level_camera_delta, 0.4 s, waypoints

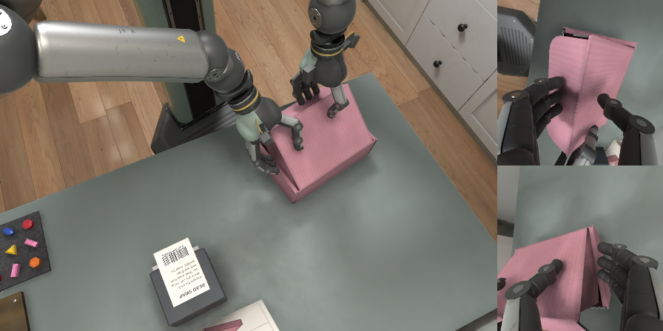R 73 709 355, 51 80 -31, -82 35 -46, 50, tips 0 -34 145, 23 33 146, 0 33 147, -23 33 147. L 153 676 463, 8 99 -11, 64 -13 -76, 50, tips 0 35 145, 23 -33 146, 0 -33 147, -23 -33 146. Base. Camera 835, 0 91 42, 100 0 0

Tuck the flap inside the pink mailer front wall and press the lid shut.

R485500514499510500499t500501500i500500500m500500500r500500500 L495500507500509500499t500500500i500500500m500500500r500500500 B500500500
